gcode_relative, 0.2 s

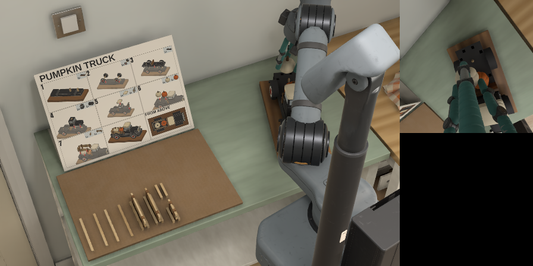R 639 -320 165, 25 3 -97, -15 -99 -7, 48. Base. Camera -516 731 1519, 58 -36 -73, -55 -83 -2

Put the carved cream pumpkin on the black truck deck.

G91 G1 X9.4 Y-15.9 Z-21.3 A0.1 B0.2 C-2.4 S34.5
